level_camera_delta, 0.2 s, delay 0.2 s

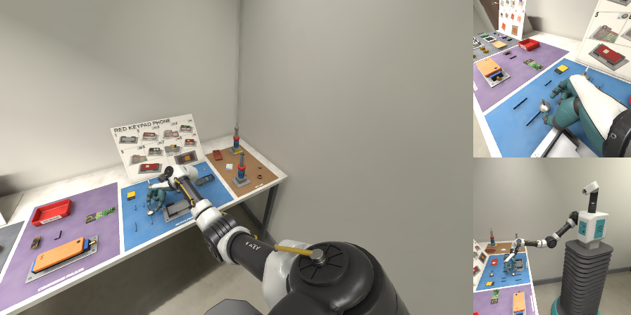R -355 604 442, -34 78 -53, -84 1 54, 23, tips 15 20 124, 15 73 125, 7 43 74, -10 40 66, -21 39 59. Base. Head -43 35. Camera 638, 2 59 80, 100 -3 0

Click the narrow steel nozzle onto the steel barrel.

R492519487500499499504t500497501i500503501m500500501r500500501l500500501 B500500500
